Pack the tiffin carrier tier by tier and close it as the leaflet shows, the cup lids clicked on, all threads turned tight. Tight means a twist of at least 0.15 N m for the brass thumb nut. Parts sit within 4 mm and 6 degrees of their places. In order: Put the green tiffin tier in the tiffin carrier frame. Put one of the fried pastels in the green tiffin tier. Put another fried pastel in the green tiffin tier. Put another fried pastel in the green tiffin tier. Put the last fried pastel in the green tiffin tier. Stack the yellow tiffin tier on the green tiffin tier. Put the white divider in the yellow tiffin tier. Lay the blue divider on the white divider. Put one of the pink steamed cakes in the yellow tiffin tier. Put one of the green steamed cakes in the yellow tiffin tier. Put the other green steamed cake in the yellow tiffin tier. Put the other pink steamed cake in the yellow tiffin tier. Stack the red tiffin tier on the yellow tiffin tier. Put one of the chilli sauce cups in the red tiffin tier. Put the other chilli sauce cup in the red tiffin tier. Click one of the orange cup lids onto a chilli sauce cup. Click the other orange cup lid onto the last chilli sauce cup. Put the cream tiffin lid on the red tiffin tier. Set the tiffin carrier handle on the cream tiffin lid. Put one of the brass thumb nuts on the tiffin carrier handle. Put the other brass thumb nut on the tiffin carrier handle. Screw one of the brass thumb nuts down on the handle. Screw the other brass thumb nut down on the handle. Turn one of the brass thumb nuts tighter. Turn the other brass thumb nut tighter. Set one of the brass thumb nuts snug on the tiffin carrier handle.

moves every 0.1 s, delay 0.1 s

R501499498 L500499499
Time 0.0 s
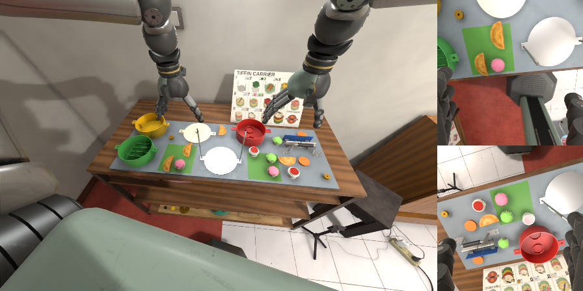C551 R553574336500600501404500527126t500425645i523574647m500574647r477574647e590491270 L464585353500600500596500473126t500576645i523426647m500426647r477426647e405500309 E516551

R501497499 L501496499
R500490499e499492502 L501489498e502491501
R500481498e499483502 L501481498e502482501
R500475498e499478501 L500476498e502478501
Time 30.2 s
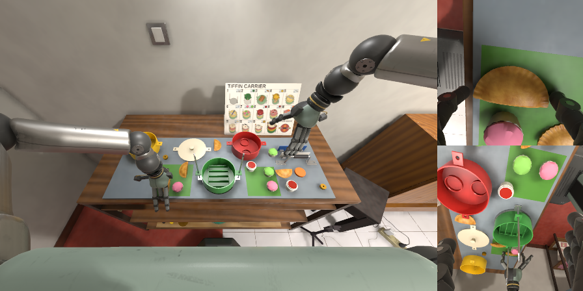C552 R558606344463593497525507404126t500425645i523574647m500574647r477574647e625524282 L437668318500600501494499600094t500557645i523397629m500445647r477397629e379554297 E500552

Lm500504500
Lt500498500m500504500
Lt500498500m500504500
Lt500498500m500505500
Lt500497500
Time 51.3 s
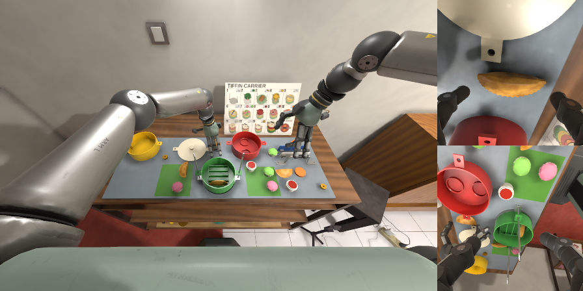C552 R559604344463593497525506403070t500456645i523602629m500543647r477602629e625524281 L493663381521598499494503600096t500558645i523398629m500444647r477399631e446560320 E500552

L499508498
L499506498
L499503499500500500500
hold
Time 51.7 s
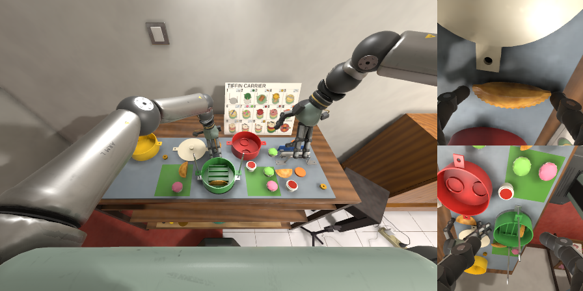C552 R559604344463593497525506403070t500456645i523602629m500543647r477602629e625524281 L493667381521598499493503600096t500558645i523398629m500444647r477399631e447563319 E500552

hold
hold
L498500497t500497500m500502500r500498498
Lt500495500m500504500
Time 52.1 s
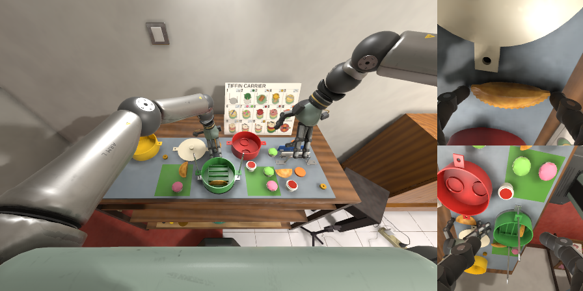C552 R559604344463593497525507403070t500456645i523602629m500543647r477602629e625524282 L494667382521598499493502600095t500557645i523398629m500444647r477399631e448563319 E500552

hold
Lm500504499r500498498
Lm500504500
L499500497t500496501m500505500
Lm500505500
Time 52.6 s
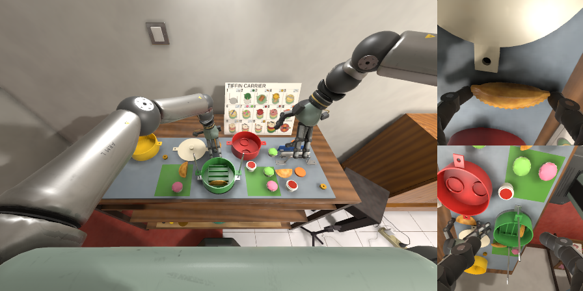C552 R559604344463593497525506403070t500456645i523602629m500543647r477602629e625524282 L493667382521598499493502600088t500555645i523398629m500449646r477400631e447563319 E500552

Lt500495500m500505500
Lt500495500m500505500
Lt500495500m500505500
Lt500497500i500501501r500498498
Lt500496501i500504504m500506500r500501501
R498498499t500501500m500498500 L499499497t500494501i500506505m500507500r500503502
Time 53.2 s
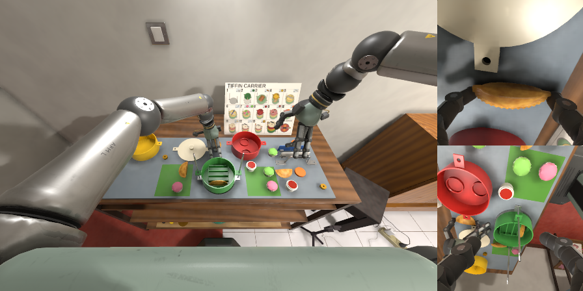C552 R559604344463593497525506403070t500456645i523602629m500543647r477602629e625524282 L493667382521598499493502600081t500553645i523398629m500454647r477400632e447563319 E500552

R495497499502497501500t500505500m500495500 L499493497i500506505m500507500r500503502
R491496499506494502500t500508500m500491500 L498485498t500494500i500505504r500503502
R485493498511489504500t500511500m500489500 L498472497500500498500i500506504m500507500r500506504
R478490498515483507500t500512500m500488500 L498460493501500496500r500506504
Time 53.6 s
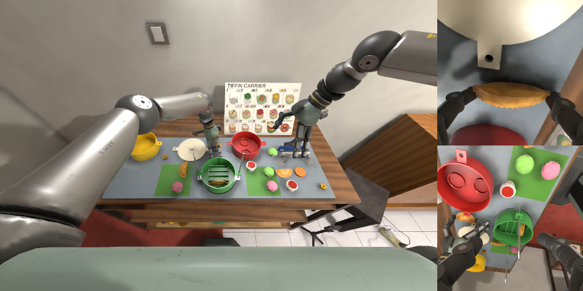C552 R557603344462592499529510405062t500459645i523602629m500539647r477602629e625524281 L493665381521598499493503600079t500552645i523404635m500455647r477404634e446561319 E500552

R472488498520478508500t500512500m500488500 L498449491503501493500i500504503r500506504
R468486499523476508500t500512500m500489500 L498441489503502491500i500504502
R467486499525476508500t500505499m500493499e506505492 L497438488503503490500
R467486499526477507500t500518494i500496504m500475491r500496503 L498439488503503490500
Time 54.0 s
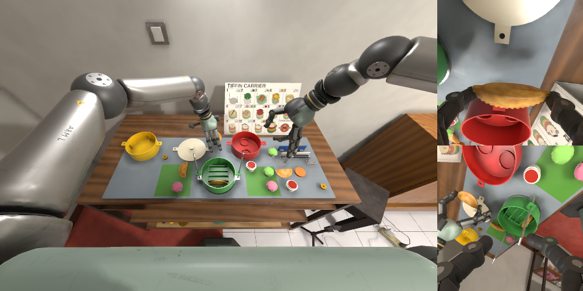C552 R546599344451586510553539425036t500472645i523602629m500525647r477602629e629527277 L493644378530596502495499600079t500551645i523409638m500455647r477410639e428547320 E500552

R468486499527477506500t500503500i500500499m500498500r500500499 L499438488504502490500e464472488
R468487500528478506500t500505499i500499500m500494499r500501500 L499440487504502489500e465476486
R467487500529479505500t500497502i500502498m500510504r500503498 L498453481507504483500e449494480
R467487499529481503500 L498471474510506477500
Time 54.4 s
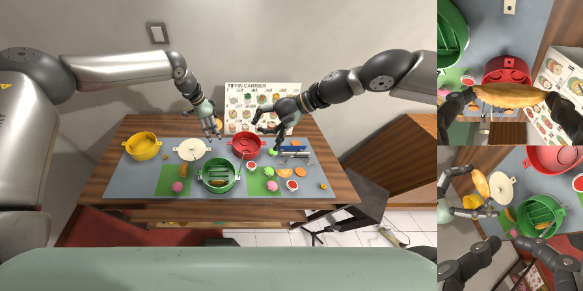C552 R532593345437574523567567469017t500480644i523600630m500514645r477601630e631529274 L493617374544590507498493600078t500551645i523412639m500455647r477411639e411535314 E500552

R467487499529482502500 L496484467513506472500
R469489500528484502500 L496490465515506469500
R472495502522488502500 L497485466516504470500
R475502504514492502500e489500518 L499478472514503475500
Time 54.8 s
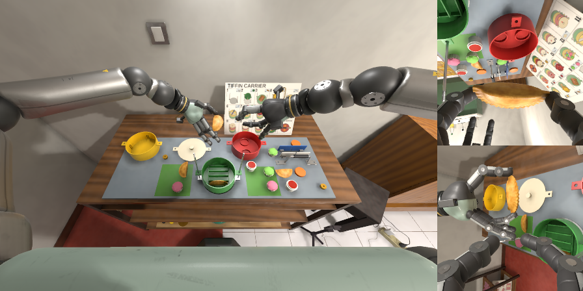C552 R518587346427560533567572518024t500478645i523603629m500520647r477603629e631532276 L494607361575565517500474597078t500551645i523412639m500455647r477411639e383546299 E500552

R481506506506496501500e488498519 L500480480510502483500
R488507505e489499516 L500487488506502489500
R494504503 L501494494503501494500
hold
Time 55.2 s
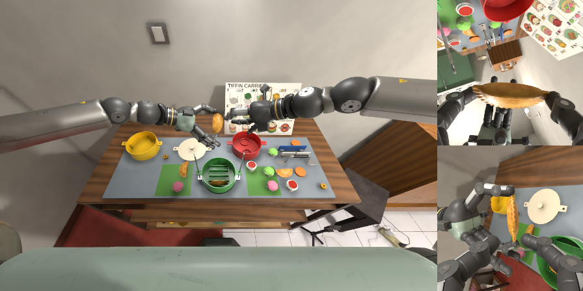C552 R510589348424555535564569532025t500478645i523602629m500520647r477603629e627531283 L494599353589539523494460591078t500551645i523412639m500455647r477411639e371555288 E500552

L500500498
R501499498501500500500
R500499498
L500500499
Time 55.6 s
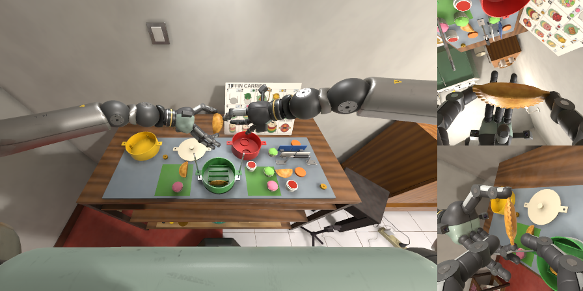C552 R509590349424554535564569532025t500478645i523602629m500520647r477603629e627532283 L494598352590537523494459591078t500551645i523412639m500455647r477411639e370556287 E500552

hold
hold
R501500499 L501500499
R502500499
L501499499
